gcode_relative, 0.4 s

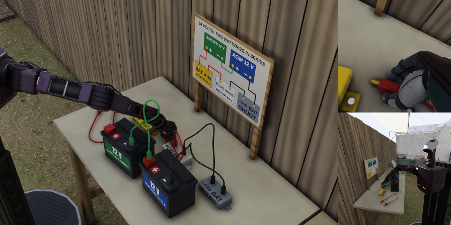R 383 -601 821, 8 20 -98, 67 -73 -9, 21, tips 12 23 104, 20 56 105, 5 56 105, -8 34 55, -18 33 50. Base. Camera -838 -1191 2115, 69 32 -65, 42 -91 0

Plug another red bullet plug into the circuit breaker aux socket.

G91 G1 X0.0 Y0.0 Z0.0 A0.0 B0.0 C0.0 S10.0
M100 (thumb) 0.1 2.1 0.0
M100 (index) -0.4 -6.5 0.1
M100 (middle) 0.0 -5.6 -0.2
